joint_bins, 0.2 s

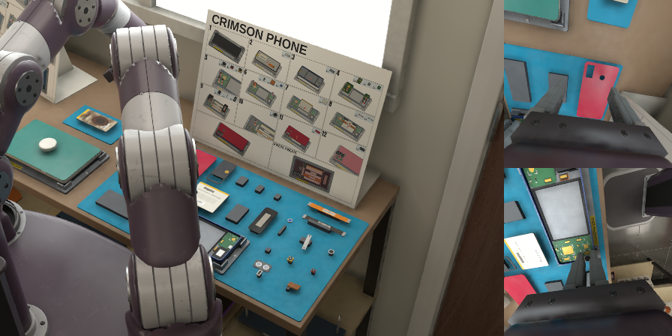R joints -42 35 22 99 0 24 -47, 348 69 45, 0 0 -100, -100 2 0, 12. L joints 3 45 15 81 0 39 -95, 525 217 68, 0 0 -100, 100 -2 0, 78. Torso joints 716. Base. Camera -397 -586 1066, 63 38 -67, 52 -85 1

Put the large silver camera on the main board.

128 130 129 127 128 126 128 24 128 128 128 128 128 128 128 212 128 128 128 128
